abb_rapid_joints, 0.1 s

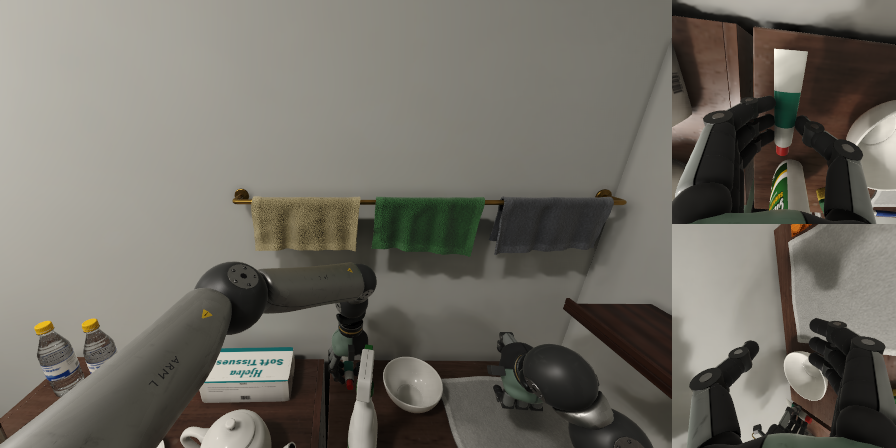R joints 24 0 -1 116 -37 -96 -151, 654 -194 216, 72 -6 -70, -70 -16 -70, 59, tips 0 -39 145, 23 37 147, 0 37 147, -23 37 147. L joints 97 8 -123 52 -66 21 -115, 690 147 68, 6 3 -100, 29 -96 -1, 21, tips 0 21 145, 23 -18 146, 0 -18 146, -23 -17 147. Torso joints 723. Base. Head 16 20. Camera 146 26 691, 90 26 -34, 28 -96 0
T_ROB_R: MoveAbsJ [24.3,0.3,-1.5,116.4,-36.7,-96.0,-151.3], vmax, fine, tool0;
T_ROB_R: g_MoveTo 58.7;
T_ROB_R: Set_thumb [0.0,-39.1,144.8];
T_ROB_R: Set_index [23.0,37.3,146.5];
T_ROB_R: Set_middle [0.0,37.3,146.5];
T_ROB_R: Set_ring [-23.0,37.3,146.5];
T_ROB_L: MoveAbsJ [96.5,8.2,-123.3,52.5,-65.9,20.5,-115.2], vmax, fine, tool0;
T_ROB_L: g_MoveTo 21.3;
T_ROB_L: Set_thumb [0.0,20.9,144.7];
T_ROB_L: Set_index [23.0,-18.2,146.1];
T_ROB_L: Set_middle [0.0,-18.1,146.4];
T_ROB_L: Set_ring [-23.0,-16.7,146.9];
Set_torso [723.4];
Set_base [0.0,0.0,0.0];
Set_head [16.0,19.9];

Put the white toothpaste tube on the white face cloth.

T_ROB_R: MoveAbsJ [23.6,-2.2,0.1,115.7,-34.3,-96.6,-148.7], vmax, fine, tool0;
T_ROB_R: g_MoveTo 60.7;
T_ROB_R: Set_thumb [0.0,-40.1,144.8];
T_ROB_R: Set_index [23.0,38.4,146.5];
T_ROB_R: Set_middle [0.0,38.4,146.5];
T_ROB_R: Set_ring [-23.0,38.4,146.5];
T_ROB_L: MoveAbsJ [97.9,9.8,-121.7,56.0,-66.4,18.5,-112.4], vmax, fine, tool0;
T_ROB_L: g_MoveTo 6.6;
T_ROB_L: Set_thumb [0.0,16.4,143.4];
T_ROB_L: Set_index [23.0,-15.7,145.3];
T_ROB_L: Set_middle [0.0,-15.8,145.8];
T_ROB_L: Set_ring [-23.0,-13.8,146.1];
Set_base [0.0,0.1,0.0];
